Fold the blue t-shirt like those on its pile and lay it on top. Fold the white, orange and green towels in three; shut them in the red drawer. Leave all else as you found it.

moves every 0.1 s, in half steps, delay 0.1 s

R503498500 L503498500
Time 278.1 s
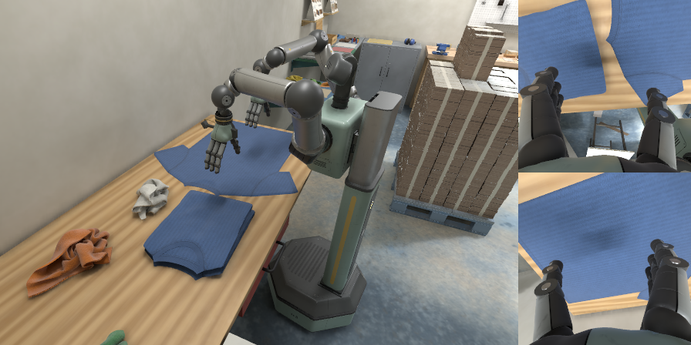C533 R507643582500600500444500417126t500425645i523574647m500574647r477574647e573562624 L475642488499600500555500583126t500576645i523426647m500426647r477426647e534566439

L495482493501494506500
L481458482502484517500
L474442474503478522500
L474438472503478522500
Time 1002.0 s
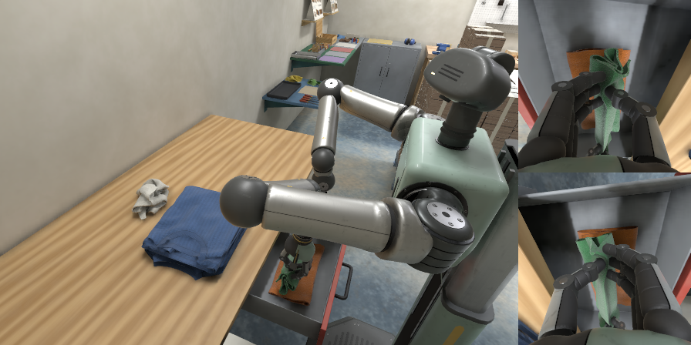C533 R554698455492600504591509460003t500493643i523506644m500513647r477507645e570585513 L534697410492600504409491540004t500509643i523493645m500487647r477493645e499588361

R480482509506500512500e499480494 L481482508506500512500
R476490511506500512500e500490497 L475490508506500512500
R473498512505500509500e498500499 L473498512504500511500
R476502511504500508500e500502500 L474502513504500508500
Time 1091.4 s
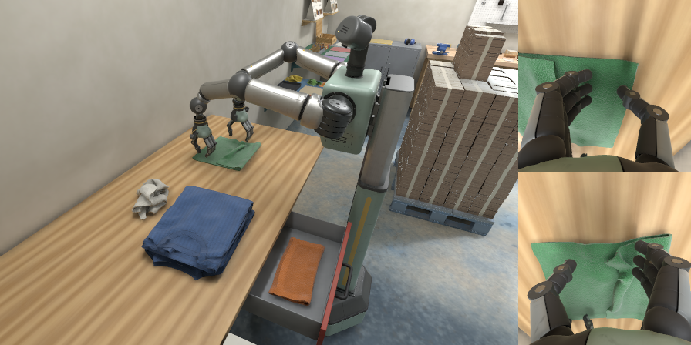C533 R481680611501600500592499462087t500447645i523551646m500551647r477551647e544578638 L439683572504600499408504538037t500528645i523473646m500473647r477473647e490586522

L501496496500500500500
L502500497
hold
hold
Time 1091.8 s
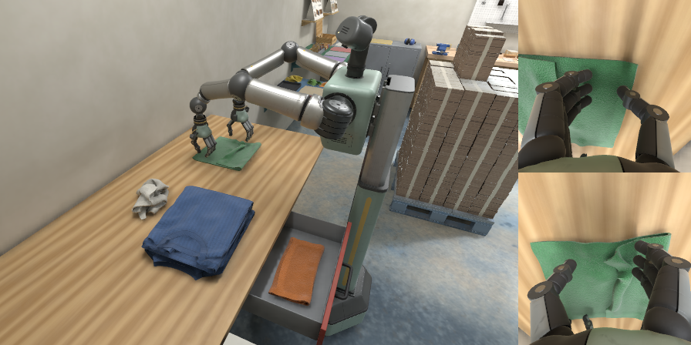C533 R481680611501600500592499462087t500447645i523551646m500551647r477551647e544578638 L439683571504600499408504538037t500528645i523473646m500473647r477473647e490586522

hold
hold
hold
R505498491500514500500 L502498497
R507500482502526501500t500499500i500501500r500501500
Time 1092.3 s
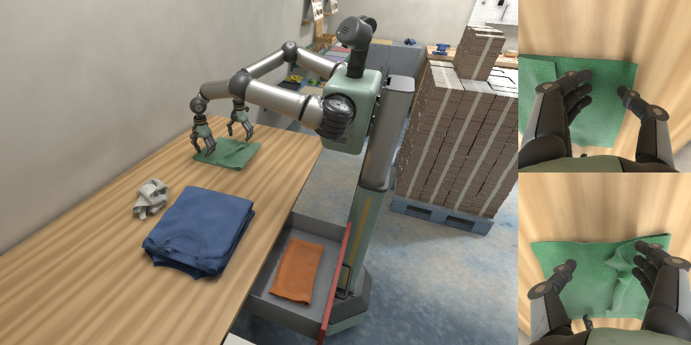C533 R481680611501600500592499460087t500447645i523551646m500551647r477551647e544578638 L439683571504600499408504538037t500528645i523473646m500473647r477473647e490586522

R509500479502530501500
R510500478502532501500
R509500479502532501500
R507500478502532501500i500501500m500501500r500501500
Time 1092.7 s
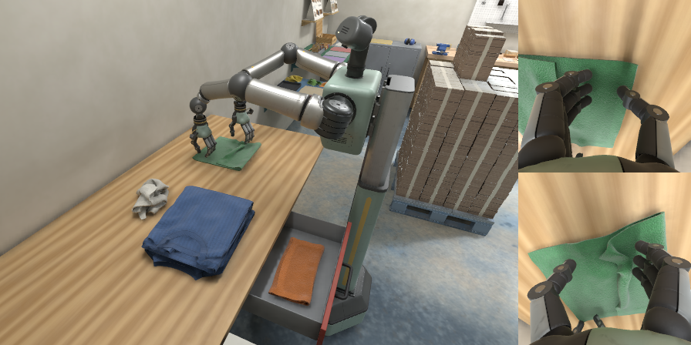C533 R483680606500600501580500440088t500446645i523552647m500551647r477552647e544580639 L439683571504600499408504538037t500528645i523473646m500473647r477473647e490586522

R507500478502532501500
R509500479502532501500
R509500479500532503500
R509500479502532501500t500499500i500501500m500501500r500501500e493502492
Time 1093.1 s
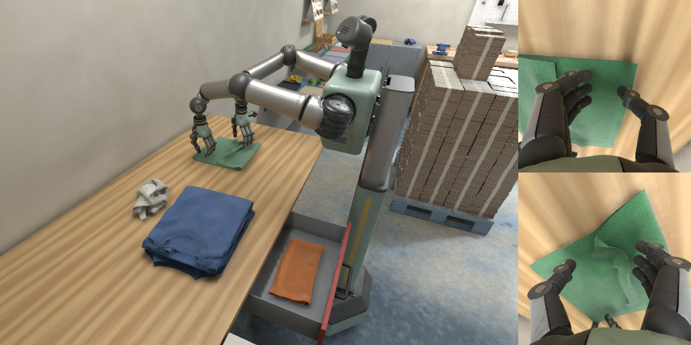C533 R484681602500600501563501422088t500446645i523552647m500552647r477552647e543582638 L439683571504600499408504538037t500528645i523473646m500473647r477473647e490586522

R509500479500532500500e490494484
R507500478500530500500e493492487
R508502481502532501500e491500485
R507500478502532501500m500501500r500501500
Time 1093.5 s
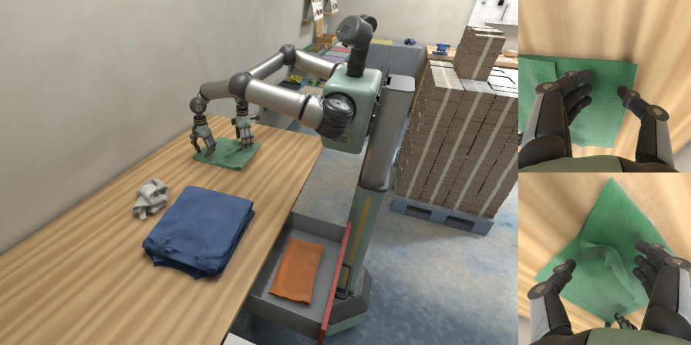C533 R486681597500600502542502409089t500446645i523553647m500553647r477553647e542581636 L439683571504600499408504538037t500528645i523473646m500473647r477473647e490586522

R507498478502532501500
R508500481502530501500e493502489
R506508489500518500500e494494488
R504512495500506500500e495498491
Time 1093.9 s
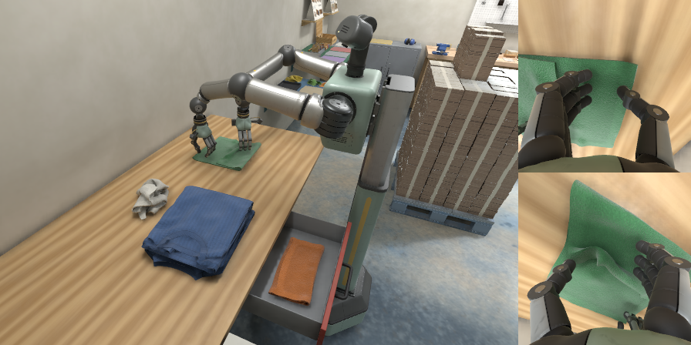C533 R487682593499600503520503402090t500446645i523553647m500553647r477553647e541581634 L439683571504600499408504538037t500528645i523473646m500473647r477473647e490586522

R503516500e495506493
R503516500t500499500i500501500m500501500
R503516500
R502514501t500498500i500502500m500502500r500501500
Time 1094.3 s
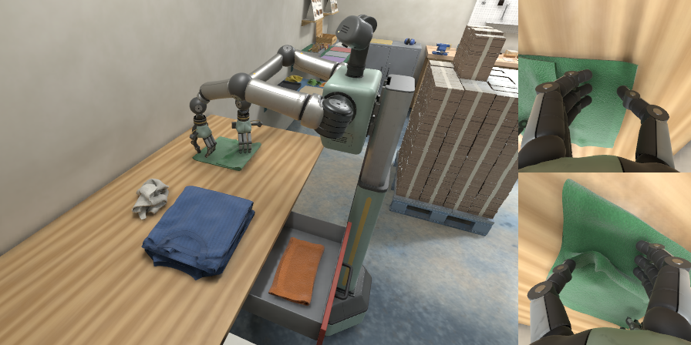C533 R487685593500600503519503402091t500445645i523553647m500553647r477553647e540582633 L439683571504600499408504538037t500528645i523473646m500473647r477473647e490586522

R503508502500502500500t500497500i500503500m500503500r500503500
R502502504t500498500i500502500m500501500r500502500
R503500505499502502500t500495500i500505500m500505500r500505500
R503500505t500499500i500502500m500502500r500502500
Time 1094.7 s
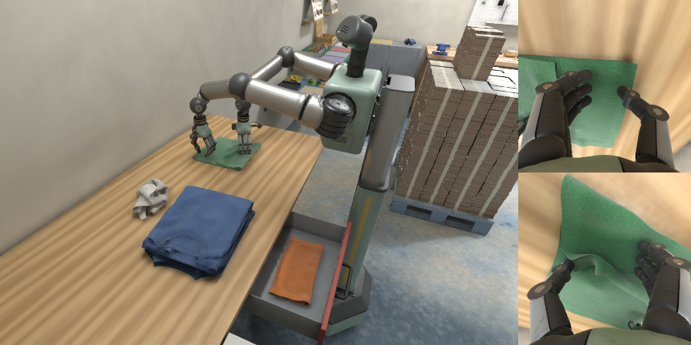C533 R487687594500600503518503402095t500443645i523556647m500556647r477556647e540583633 L439683571504600499408504538037t500528645i523473646m500473647r477473647e490586522

R502500507500502500500t500496500i500505500m500505500r500505500
Rt500499500i500502500m500502500r500502500
R503498505500504500500t500495500i500505500m500505500r500505500
R503498505t500498500i500503500m500503500r500503500
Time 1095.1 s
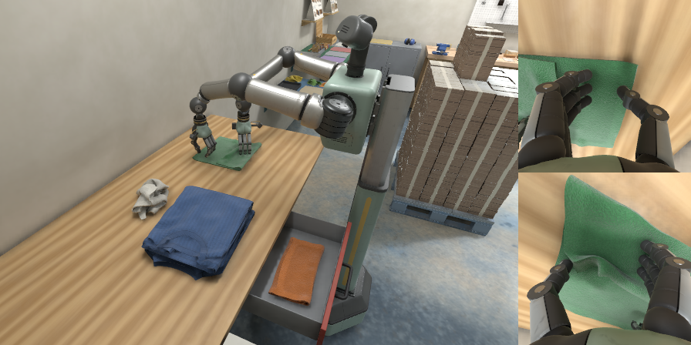C533 R487687595499600502517502401102t500441645i523559647m500560647r477560647e541583635 L439683571504600499408504538037t500528645i523473646m500473647r477473647e490586522

R502500507500502500500t500495499i500506499m500506499r500506499
R502500504500502500500t500498499i500504499m500503499r500503499
R502498504t500494499i500507499m500506499r500506499
R503498505500502500500t500498500i500503500m500502500r500502500
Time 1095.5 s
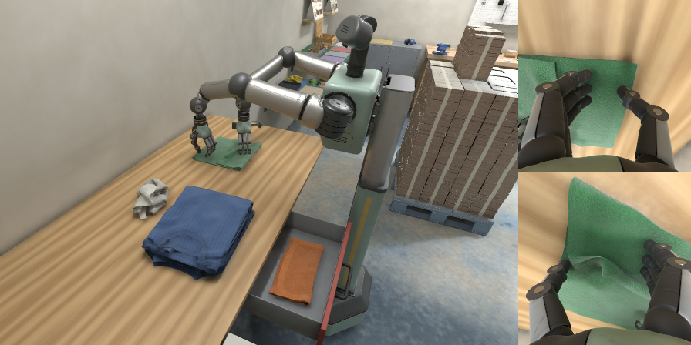C533 R487687596500600501515501401110t500437645i523564646m500565646r477565646e541583636 L439683571504600499408504538037t500528645i523473646m500473647r477473647e490586522

R503498505500504500500t500495500i500506500m500502500r500503500
R502500504t500493500m500503500r500503500
Rt500492501m500504501r500504501
Rt500495501
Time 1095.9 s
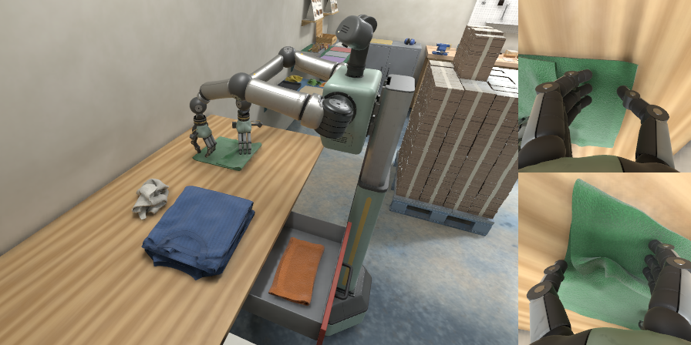C533 R487687598500600501513501401121t500431645i523571646m500569646r477570646e542584637 L439683571504600499408504538037t500528645i523473646m500473647r477473647e490586522

Rt500498500i500501501
hold
R503498500
hold
Ri500499500
hold
Rt500501500r500499500
R502496497502498501500i500499500m500499500
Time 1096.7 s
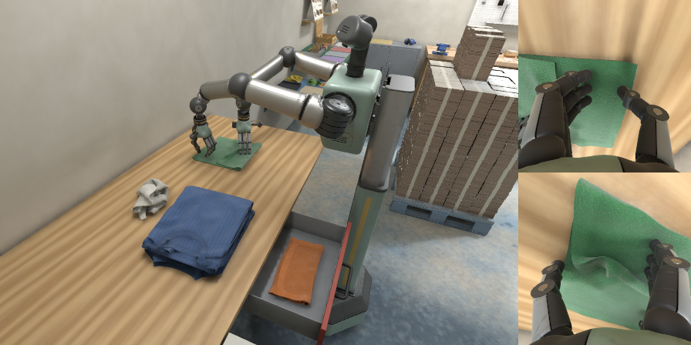C533 R487687598500600501513501401126t500427645i523572647m500572647r477572647e542584637 L439683571504600499408504538037t500528645i523473646m500473647r477473647e490586522

R505490497502496501500t500504501r500498500
R505488497503496500500t500501500m500500499r500499500
R507488495503494500500t500503500i500497500m500497500r500497500
R505488494502494501500t500504500i500496500m500496500r500496500
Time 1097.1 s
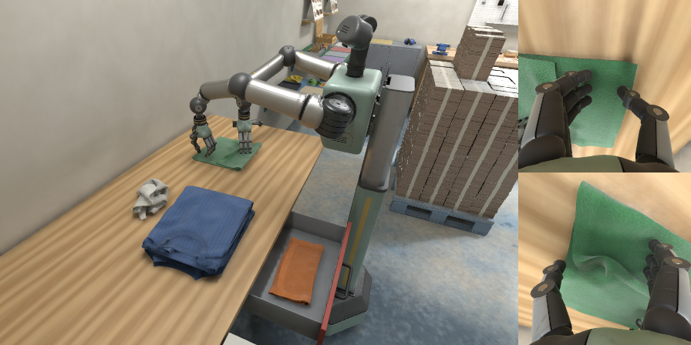C533 R488686597500600503515503401123t500430645i523571647m500571647r477570647e542582637 L439683571504600499408504538037t500528645i523473646m500473647r477473647e490586522

R505488494502494501500i500495500m500495500r500496500
R505488497503496500500t500503500i500496500m500496500r500496500
R505488497503496500500t500503500i500496500m500496500r500496500
R507488495502494501500i500496500m500496500r500496500
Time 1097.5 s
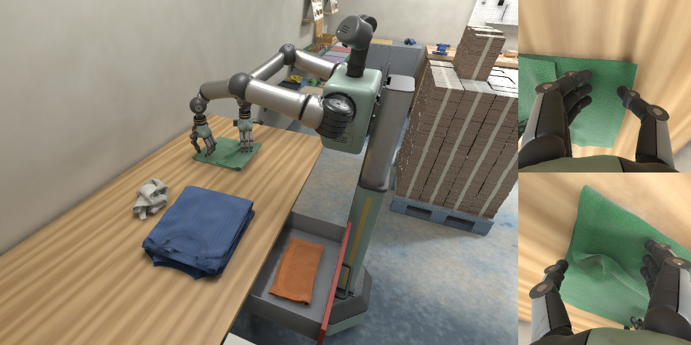C533 R488683596499600504519504402113t500434645i523565647m500565647r477565647e542581636 L439683571504600499408504538037t500528645i523473646m500473647r477473647e490586522

R507488495502494501500t500503500i500496500m500496500r500496500
R505492497502490501500t500505500m500496500r500496500
R505496497501484498500t500503500i500496500m500496500r500496500
R507498495501482498500t500505500m500496500r500496500
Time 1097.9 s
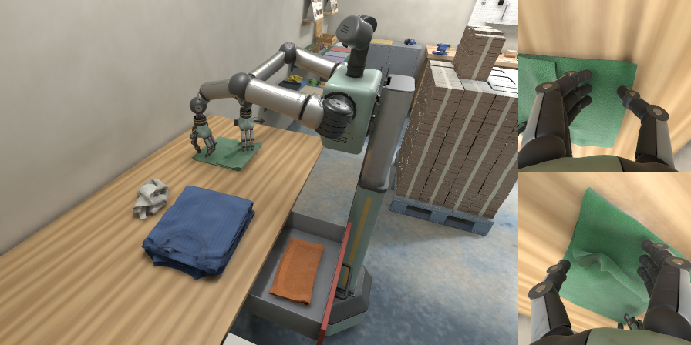C533 R489681596498600505526505404105t500438646i523560647m500560647r477560647e542579636 L439683571504600499408504538037t500528645i523473646m500473647r477473647e490586522

R505498494502482501500t500507500i500496500m500496500r500496500
R505498494502482501500t500509500i500497500m500496500r500496500
R507496495500482500500t500508500i500496500m500495500r500496500
R507496495500482500500t500507500i500493500m500495500r500496500
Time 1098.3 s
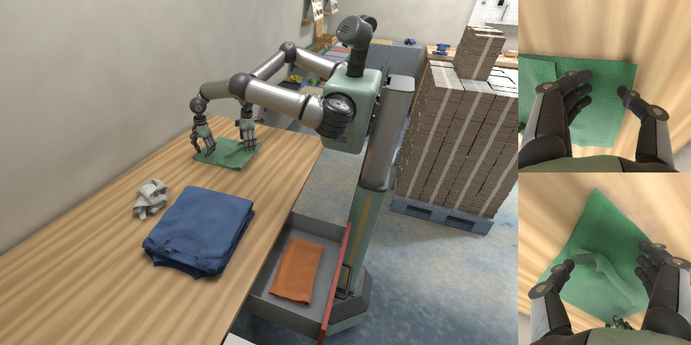C533 R490681595497600506540506408093t500445646i523556647m500555647r477555647e542578635 L439683571504600499408504538037t500528645i523473646m500473647r477473647e490586522

R505498497500480500500t500506499i500496500m500495500r500495500
R505500494500480500500t500506499i500494500m500495500e499492494
R507498495502482501500i500495500m500495500r500495500
R507496495502482501500t500505500i500496500m500495500r500496500
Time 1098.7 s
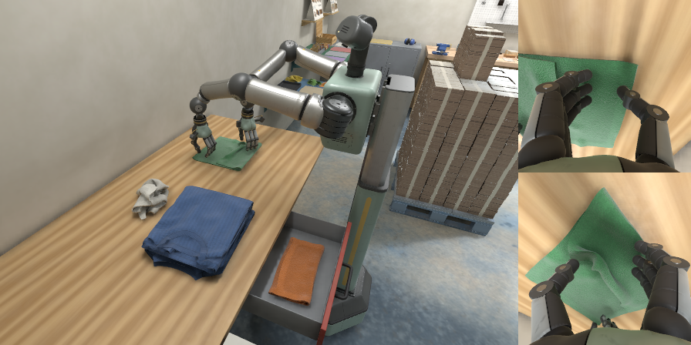C533 R491681594497600506553507415080t500452645i523550647m500550647r477550647e542576635 L439683571504600499408504538037t500528645i523473646m500473647r477473647e490586522

R505498494500482500500t500505500i500496500m500495500r500495500
R505498497500482500500t500505500i500496500m500495500r500496500
R505498497502482501500t500501500i500495500m500495500r500495500
R507498495502482501500t500502500i500496500m500495500r500496500
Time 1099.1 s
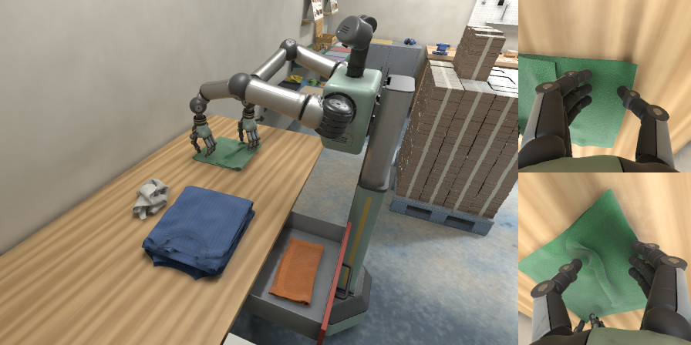C533 R492681593495600506564508424070t500456645i523545647m500544647r477545647e543575634 L439683571504600499408504538037t500528645i523473646m500473647r477473647e490586522

R505498494500482500500t500502500i500495500m500495500r500495500
R505496494500480500500t500504500i500495500m500495500r500495500
R505498497502482501500t500504500i500495500m500495500r500495500
R504498498502488501500t500505500i500495500m500495500r500495500
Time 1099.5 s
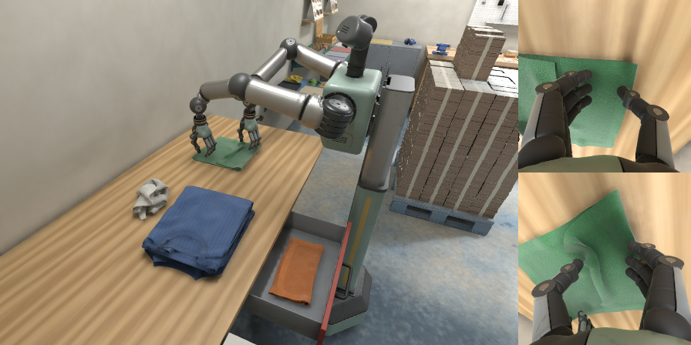C533 R492681592494600506575508434063t500458645i523540647m500539647r477540647e543574634 L439683571504600499408504538037t500528645i523473646m500473647r477473647e490586522

Rt500505500i500495500m500497500r500495500
Ri500498500r500498500
Rt500501500
Rt500501500i500499500r500499500
R503504500
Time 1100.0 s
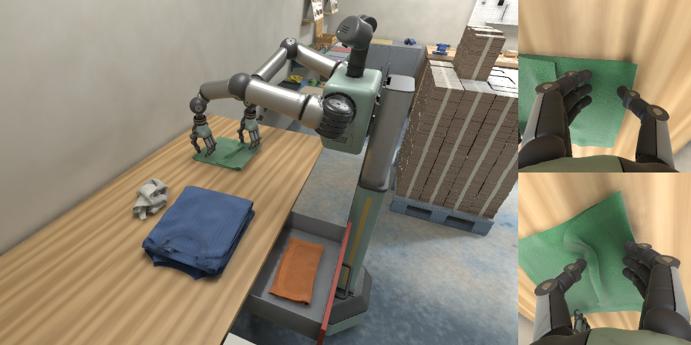C533 R493681592493600506577509437055t500463645i523536647m500535647r477536647e543573634 L439683571504600499408504538037t500528645i523473646m500473647r477473647e490586522

R503512500498500499500
R501518498
R501518498
R503518500
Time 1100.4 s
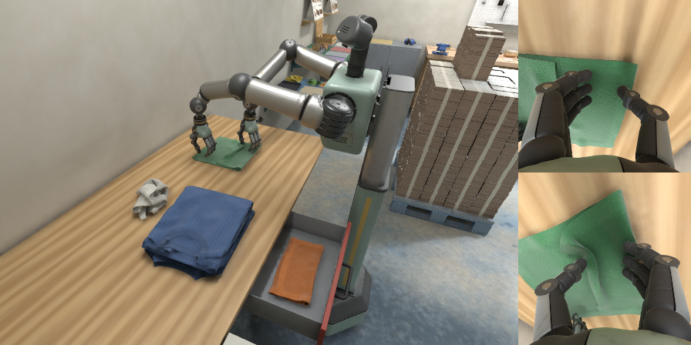C533 R492684592494600505577508436054t500463645i523535647m500535647r477535647e543575634 L439683571504600499408504538037t500528645i523473646m500473647r477473647e490586522

R503516500498500499500t500499500i500501500m500501500r500501500
R500510500i500502500m500502500r500502500
R499504502i500501500m500501500r500501500
R499502502498502499500t500497500i500504500m500503500r500504500
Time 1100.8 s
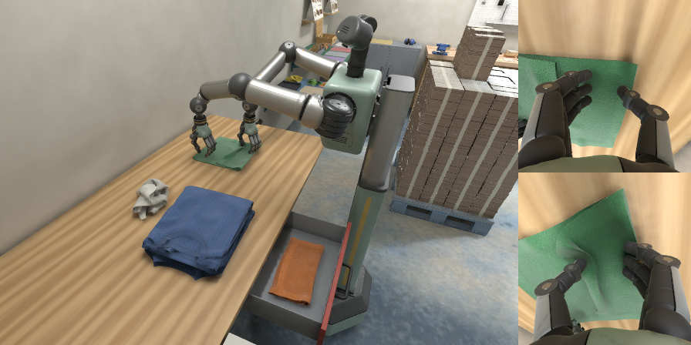C533 R492687592495600505577507436056t500463645i523536647m500536647r477536647e542577634 L439683571504600499408504538037t500528645i523473646m500473647r477473647e490586522

R498502503t500499500i500501500m500501500r500501500
R498502503t500496500i500505500m500504500r500505500
R498502503498500499500t500499500i500502500m500502500r500502500
R498502503t500495500i500505500m500505500r500506500
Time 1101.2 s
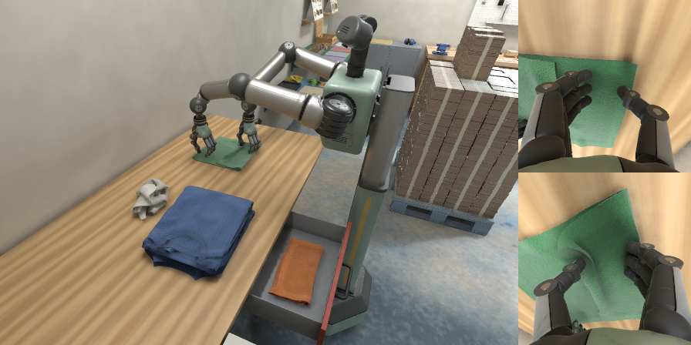C533 R492687592496600504576505436060t500461645i523540647m500539647r477539647e542578634 L439683571504600499408504538037t500528645i523473646m500473647r477473647e490586522

R498502503t500498500i500502500m500503500r500503499
R498500503498502499500t500495500i500505500m500506500r500506499
R499502502t500498500i500502500m500503500r500503499
R499502502t500495500i500505500m500506500r500506500
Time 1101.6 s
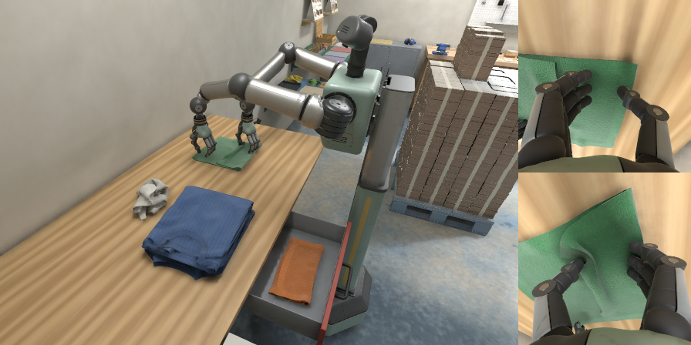C533 R491687593498600502576503435068t500457645i523544646m500543647r477544646e542578634 L439683571504600499408504538037t500528645i523473646m500473647r477473647e490586522

R498500503498500499500t500498500i500503500m500504500r500500501
R498500503t500495500i500506500m500507500r500503501
R500500503t500498500i500503500m500504499r500500501
R500500503500502500500t500495500i500506500m500506499r500504500
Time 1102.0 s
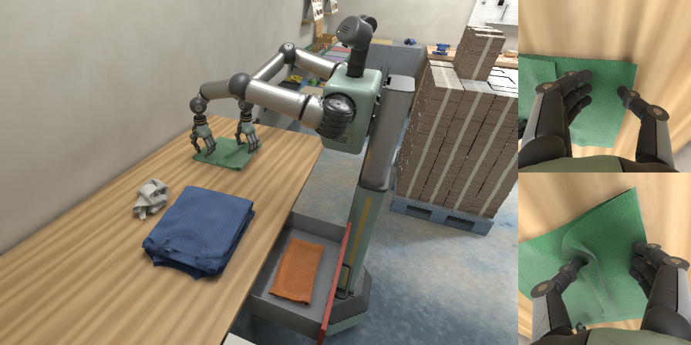C533 R490687594499600501576501435077t500454645i523548646m500548647r477547647e542579635 L439683571504600499408504538037t500528645i523473646m500473647r477473647e490586522

R498500503t500497500i500503500m500504500r500502500
R498500503t500494500i500506500m500506500r500505500
R498500503500500500500t500497500i500503500m500503500r500503500
R498500503498502499500t500495500i500505500m500505500r500506499
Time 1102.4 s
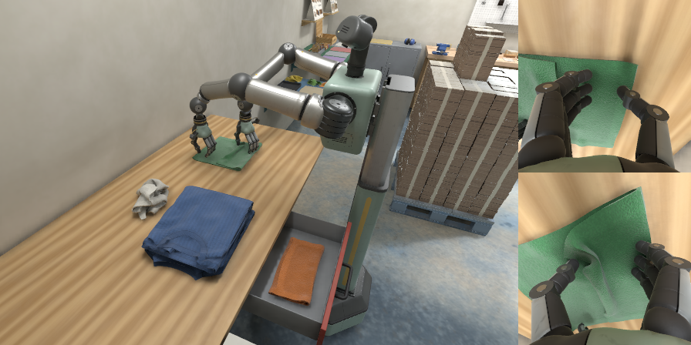C533 R489687595500600501576501434086t500450645i523553646m500553646r477551647e542579635 L439683571504600499408504538037t500528645i523473646m500473647r477473647e490586522

R498500503t500493500i500507500m500506500r500509499
Rt500493500i500508500m500503500r500509499
hold
Ri500503500m500499501
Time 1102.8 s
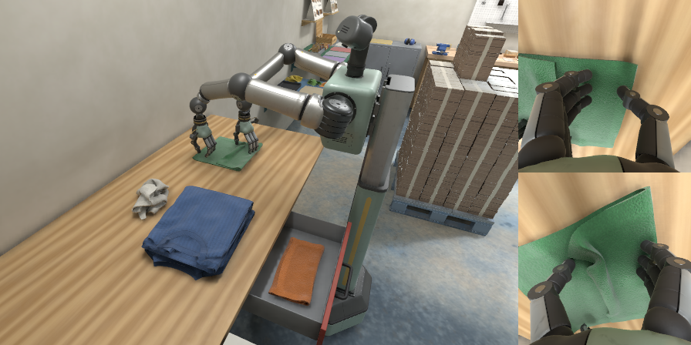C533 R488687596500600500575500434097t500444645i523560646m500558646r477559646e541580635 L439683571504600499408504538037t500528645i523473646m500473647r477473647e490586522

Ri500501500
R503500500i500499500m500498500r500501500
R503492500500502503500t500500499i500498500m500497500r500497501e500494497
R501474498500510503500i500495500r500495501e502484497
R500466497502518501500t500501500i500495500r500495501
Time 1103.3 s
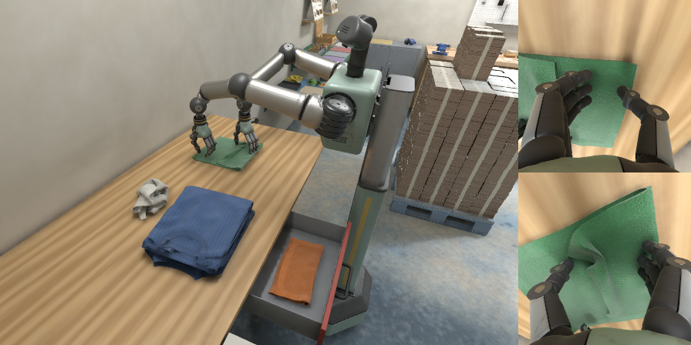C533 R488687595500600500575500433097t500443645i523561646m500557647r477560646e542579635 L439683571504600499408504538037t500528645i523473646m500473647r477473647e490586522

R501478496502524501500t500500501i500499500r500499500
R500488497503528502500t500504501i500498501m500497500r500498500
R501494498504528501500t500499500i500497500m500499500
R500496497502528501500i500499500r500499500
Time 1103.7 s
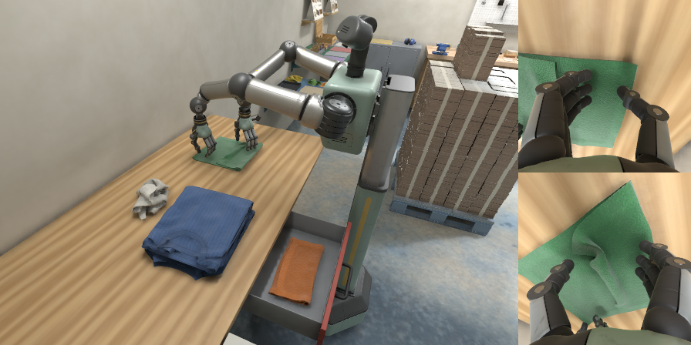C533 R488682595499600502562502422094t500443645i523558647m500555647r477557647e542577635 L439683571504600499408504538037t500528645i523473646m500473647r477473647e490586522

R500498497502530501500t500503500i500497500m500498500r500498500
R500498497502530501500t500501500m500499500
R501498496503528502500i500499500r500499500
R501496496503528502500t500505500i500497500m500497500r500497500
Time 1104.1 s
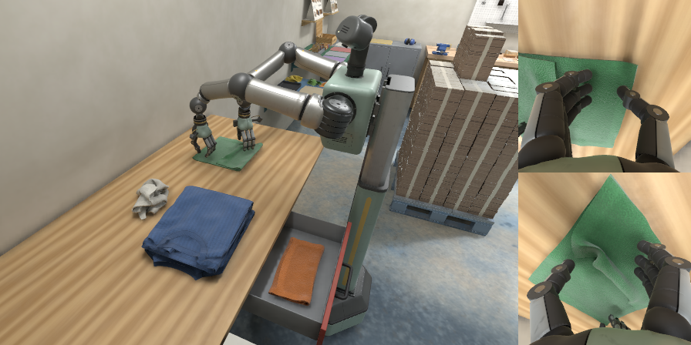C533 R488682595499600503543503410091t500444645i523555647m500553647r477555647e542578634 L439683571504600499408504538037t500528645i523473646m500473647r477473647e490586522

R501496496502528501500t500501500i500498500m500499500r500498500
R500502497500524500500t500502500m500498500
R501510498498514499500t500498500m500501500
R501516498496504499500t500500499i500499500m500499500r500499500
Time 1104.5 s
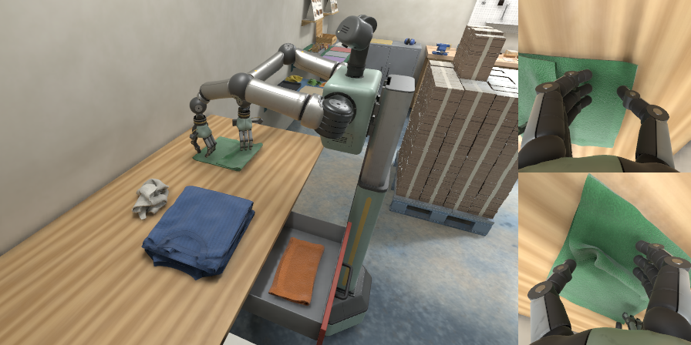C533 R487681594498600505525505403088t500446645i523553647m500552647r477553647e541580634 L439683571504600499408504538037t500528645i523473646m500473647r477473647e490586522

R502518501493502499500t500505500i500497500m500497500r500497500
R502518501493502499500t500500499i500499500m500499500r500499500
R502518501493500499500t500501500
R502516501493500499500t500497500i500503500m500503500r500503500
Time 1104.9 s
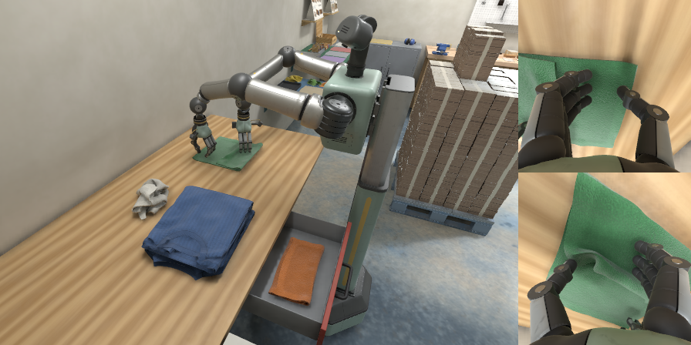C533 R487686594500600500520500402085t500448645i523551647m500550647r477551647e541583635 L439683571504600499408504538037t500528645i523473646m500473647r477473647e490586522

R502508504496502499500t500497500m500503500
R502502504t500497500i500503500m500504500
R502502504t500494500i500505500m500505500r500504500
R502502504500502500500t500495500i500503500m500503500r500502500
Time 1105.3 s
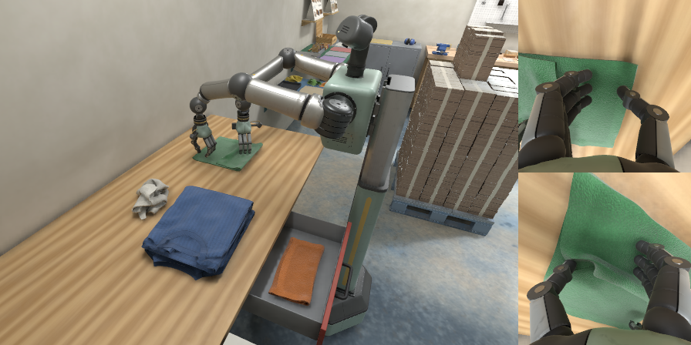C533 R487688595500600497520497402089t500446645i523553647m500553647r477554647e542585637 L439683571504600499408504538037t500528645i523473646m500473647r477473647e490586522

R503502505t500492500i500506500m500507500r500505500
R503502505500502500500t500495500i500503500m500503500r500502500
R503502505t500491499i500506499m500506499r500505499
R502502507501502498500t500494499i500503499m500504499r500503499
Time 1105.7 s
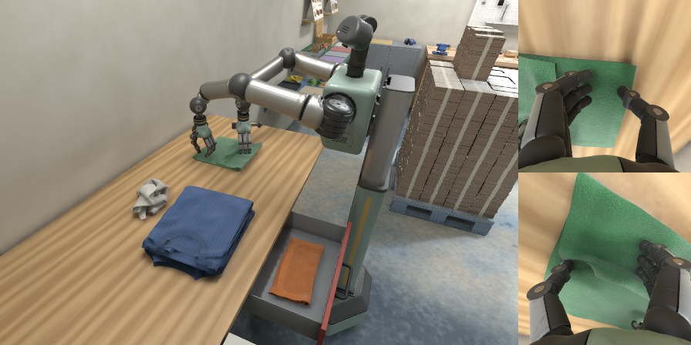C533 R487688596500600497519497402098t500442645i523557647m500558647r477557647e542585638 L439683571504600499408504538037t500528645i523473646m500473647r477473647e490586522

R504502508t500490499i500507499m500507499r500506500
R503502505500502500500t500493499i500503500m500504500r500503500e500498500
R503500505t500490499i500506500m500506500r500506501
R503500505500502500500t500494499i500503500m500503500r500503500
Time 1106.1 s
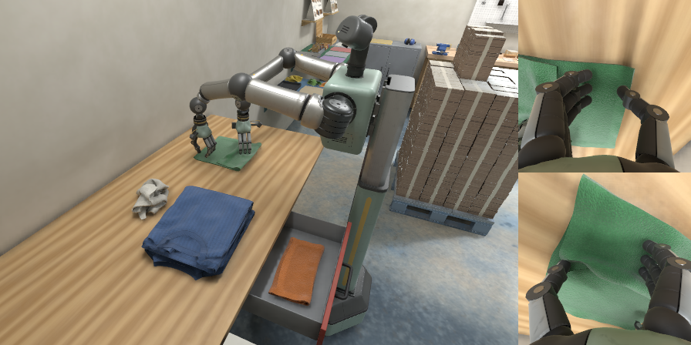C533 R487688597500600498517498402109t500436645i523563646m500563646r477563646e542585638 L439683571504600499408504538037t500528645i523473646m500473647r477473647e490586522

R503502505t500492498i500506500m500505500r500505500
R503500505500502500500i500503500
R503500505t500497501i500506500m500506500r500506500
R503500502500502500500t500498501i500507499m500507499r500507499
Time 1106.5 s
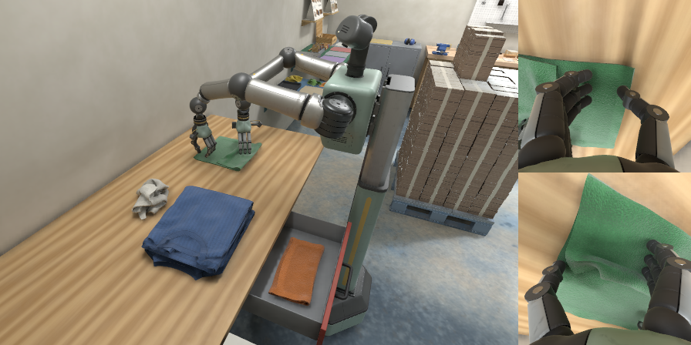C533 R487688599500600498516498401122t500429643i523568646m500569646r477568646e543585639 L439683571504600499408504538037t500528645i523473646m500473647r477473647e490586522

Ri500506500r500505500
R501498498t500500501m500503500r500503500
Ri500501500m500501500
Ri500499501m500499501r500499501
Rt500501501i500500501r500500501
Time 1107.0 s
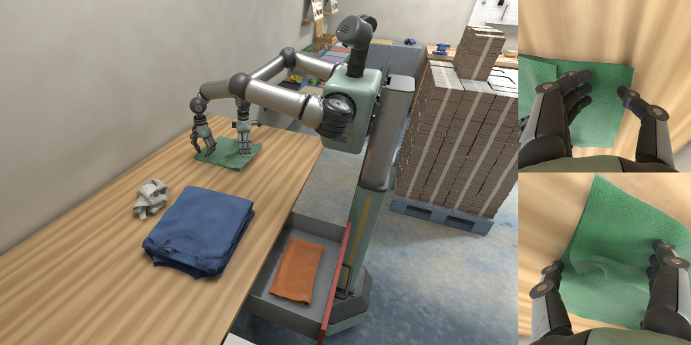C533 R487688599500600497515497401126t500427645i523575646m500575646r477575646e543585639 L439683571504600499408504538037t500528645i523473646m500473647r477473647e490586522

R503498500t500506502i500497502m500496502r500497502
R499490502502498501500t500511503i500494502m500493502r500494502
R495478503500496500500t500515504i500491503m500491503r500491503
R492470507500494500500i500493502r500493502
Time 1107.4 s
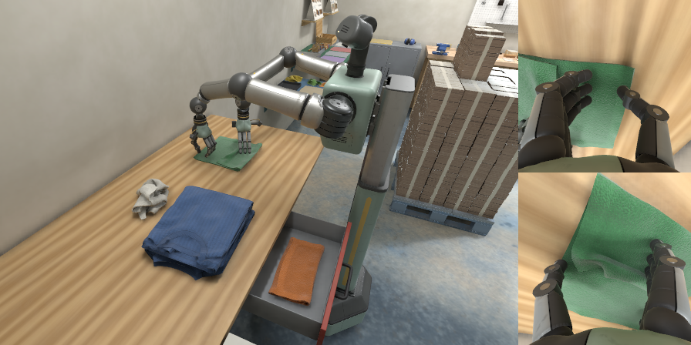C533 R487687599500600498516498401123t500431646i523573648m500572647r477573648e543584639 L439683571504600499408504538037t500528645i523473646m500473647r477473647e490586522

R492468507500494500500t500507501i500497501m500497501
R491476508500490500500t500489496i500506497m500505497r500506497
R487488510500486500500t500491496i500503497m500502497r500503497
R486496512500484500500t500495497i500498498m500498498r500499498
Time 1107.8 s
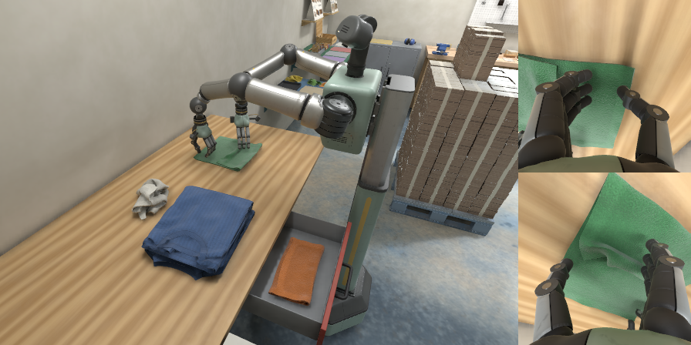C533 R484681601500600497523497403113t500437648i523569648m500568648r477569648e544581638 L439683571504600499408504538037t500528645i523473646m500473647r477473647e490586522

R484500513500484500500t500502498i500493499m500493499r500493499
R484498513500484500500t500504499i500491499m500490500r500491499
R486498512500484500500t500504499i500491499m500495500r500490499
R487498510500484500500t500506500i500496500m500495500r500496500
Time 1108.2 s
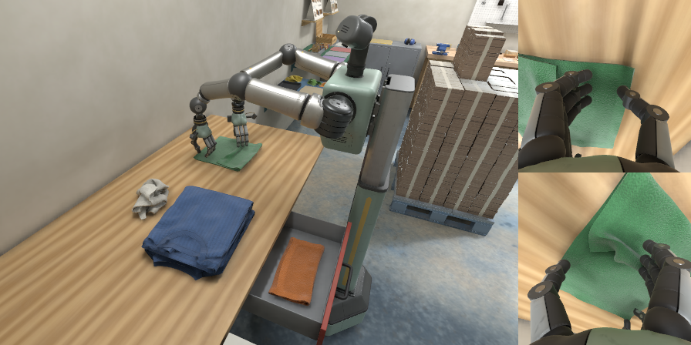C533 R480681604501600497535497406106t500437645i523561647m500560647r477561647e542580636 L439683571504600499408504538037t500528645i523473646m500473647r477473647e490586522

R485498509500484500500t500507500i500496500m500495500r500496500
R484498510500484500500t500507500i500495500m500495500r500495500
R486498512500484500500t500507500m500495500
R486496512499484502500t500506500i500495500m500495500r500495500
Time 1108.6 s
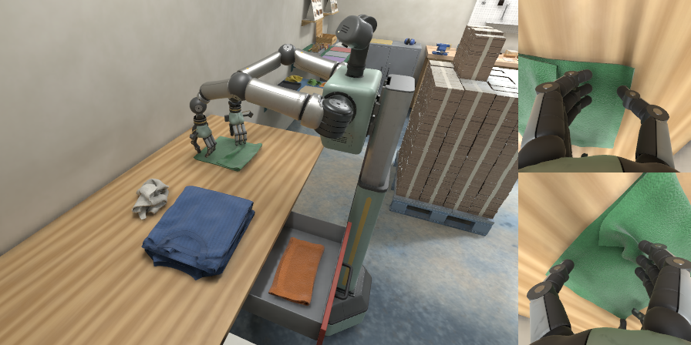C533 R477681606502600497545497411095t500443645i523557647m500556647r477556647e541580634 L439683571504600499408504538037t500528645i523473646m500473647r477473647e490586522

R486496512499484502500t500501500i500494500m500495500r500495500
R487498513500484500500t500503500m500495500r500495500
R486498512500484500500t500502500i500495500m500495500r500495500
R486498512500484500500t500505500i500495500m500495500r500495500
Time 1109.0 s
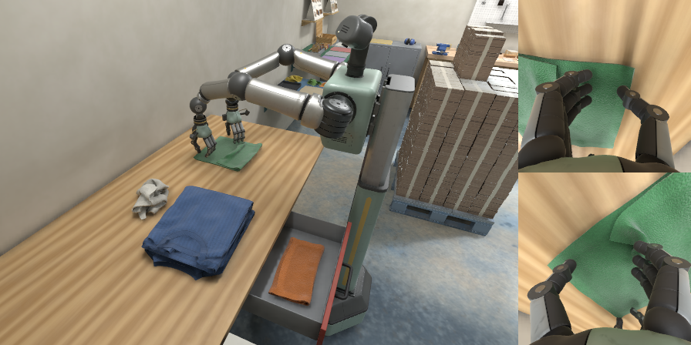C533 R473681610502600497557496418085t500447645i523550646m500550646r477550646e540580631 L439683571504600499408504538037t500528645i523473646m500473647r477473647e490586522

R487498510500484500500i500495500m500495500r500495500
R488500508500484500500t500506500i500495500m500495500r500495500
R488500508502482501500t500504500i500495500m500495500r500495500
R491500508502482501500t500506500i500495500m500495500r500495500
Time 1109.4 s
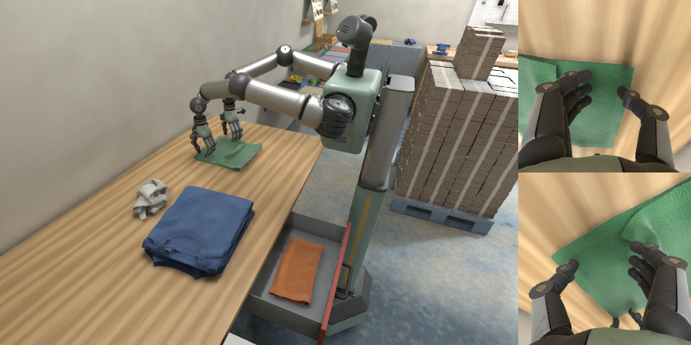C533 R469681612502600497567496426075t500452645i523544646m500544646r477544646e538580628 L439683571504600499408504538037t500528645i523473646m500473647r477473647e490586522

R491500508500482500500t500503500i500495500m500495500r500495500
R491502508500482500500t500506500i500495500m500495500r500495500
R491504508500484500500i500495500m500495500r500495500
R491502508500484500500t500505500i500495500m500495500r500495500e488520480
